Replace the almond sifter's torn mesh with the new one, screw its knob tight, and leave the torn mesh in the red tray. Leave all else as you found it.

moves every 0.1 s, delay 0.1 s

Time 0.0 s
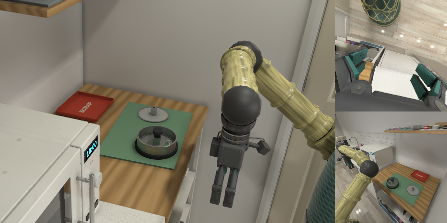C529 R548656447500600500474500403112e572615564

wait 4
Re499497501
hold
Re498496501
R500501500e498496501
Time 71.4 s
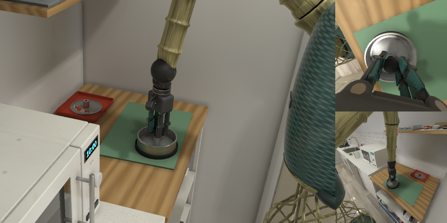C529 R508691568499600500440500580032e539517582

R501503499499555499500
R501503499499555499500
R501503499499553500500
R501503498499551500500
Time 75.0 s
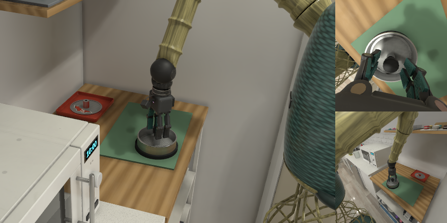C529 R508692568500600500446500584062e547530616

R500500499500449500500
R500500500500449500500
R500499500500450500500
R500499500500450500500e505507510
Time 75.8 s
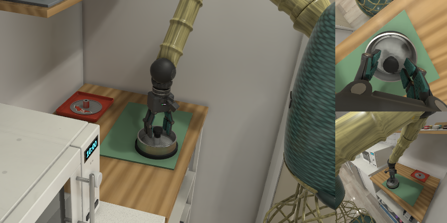C529 R508692568500600500415500447061e552539628

R500500500500451501500
R500499499501451500500
R500499499501460500460
R500500500500480500460
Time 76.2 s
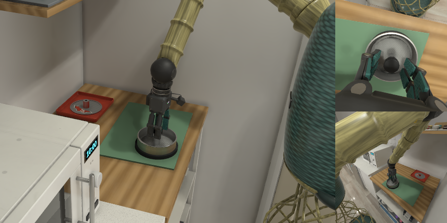C529 R508691568500600500475500403062e553541631

R500501500500495500460
R500501500500501500460
R500502500500511500490
R500502500500531500490
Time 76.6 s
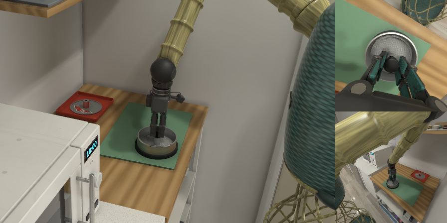C529 R508691568500600500493500400032e553542631

R500502500500545500490
R500502500500550500500
R500502500499550500500
R500502500499550500500e495494491
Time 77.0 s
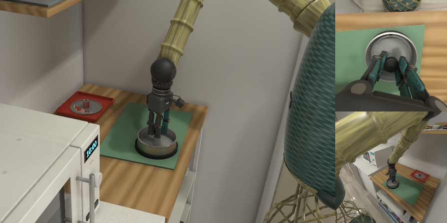C529 R508691568500600500439500421032e552540629

R500502500499551500500
R500502500499551500500
R500502499500550500500
R500502499500551500500
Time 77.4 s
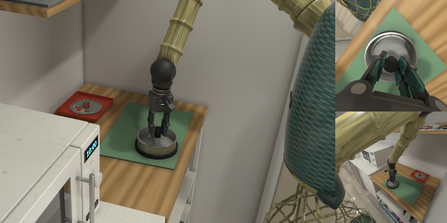C529 R508692568500600500401500485032e551537626

R500502499499552500500
R500502499499552500500
R500502499500552500500e492490483
R500502499500553500500
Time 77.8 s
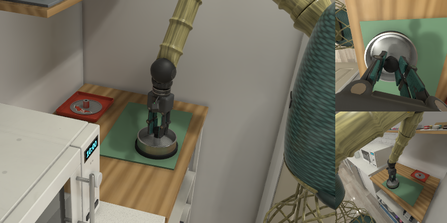C529 R508692568500600500419500559032e549534621

R500503499499553500500e491489479
R500503499499553500500
R500503499499554500500
R500503499499555499500e489489472
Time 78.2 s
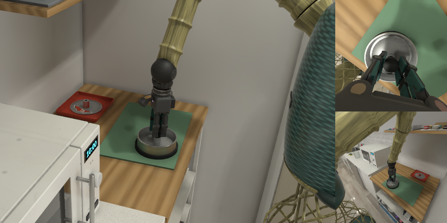C529 R508692568500600500486500599032e546528612

R500503499499555499500
R500503499499556500500
R500503499500556500500
R500503499500555500500
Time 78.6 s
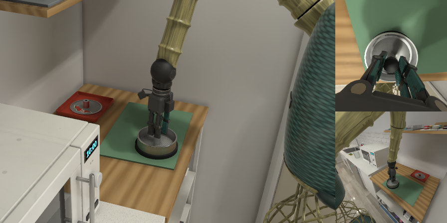C529 R508692568500600500564500577032e542522598

R500503499499555500500
R500503499499555500500
R500504499500555500500
R500504499500556500500
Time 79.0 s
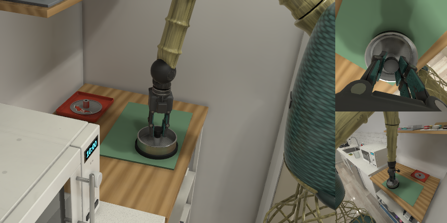C529 R508691568500600500600500504032e539518584

R500504499500556499500
R500504499499546499500
R501504499499525500500
hold
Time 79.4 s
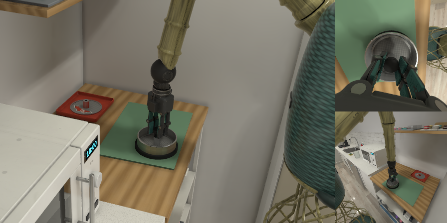C529 R508691568500600500573500432032e537517573

hold
R500504499500500500529
R500504499500496500500
R500503499500477500500
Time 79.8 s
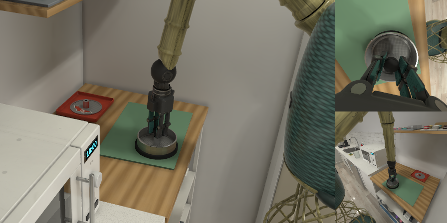C529 R508692568500600501569501428036e537517572

R500499500500456500500
R501499500500447500500
R501499500500446500500e506503525
R500500500500447500500
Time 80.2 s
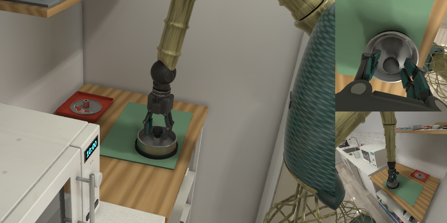C529 R508692568500600500597500476061e538518579

R499500500501447500500
R500499500500446500500
R500499500500446500500e511511538
R500500501500447500500
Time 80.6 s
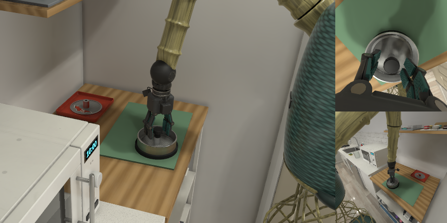C529 R508692568500600500583500556061e541521594

R500500499500447500500
R500499499500446501500e511513531
R500499500500446501500
R500500500500448500500
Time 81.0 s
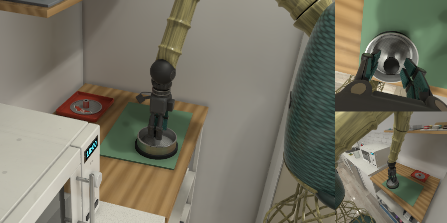C529 R508692568500600500514500599061e545527609

R500500500500449500500e507512520
R500500500500448500500
R500500499501448500500
R500500499500450501500
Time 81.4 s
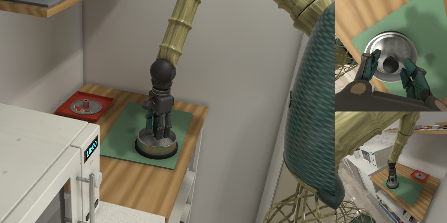C529 R508692568500600500438500578061e548533619

R500499500500451500500
R500499500501451500500e504507509
R500500499500451500500
R500500499500451500500e504506508
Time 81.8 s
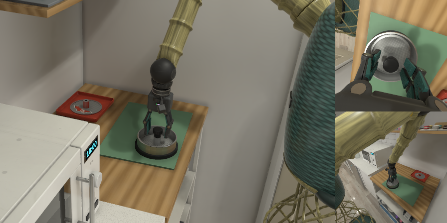C529 R508692568500600500401500513061e550537625

R500500500500451500500
R500500500500451500500
R500500500500451500500
R500499499501451501500e502503504
